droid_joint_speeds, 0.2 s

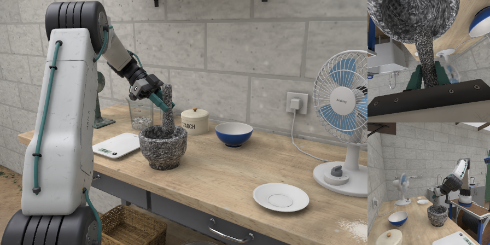R joints -35 32 81 -45 96 -55, 810 185 1095, 10 -79 -61, 99 13 0, 30. Camera -3 -488 1386, 76 57 -31, 59 -81 -3

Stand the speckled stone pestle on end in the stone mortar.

[0.00, 0.13, 0.18, 0.02, -0.22, 0.22, 1.00]
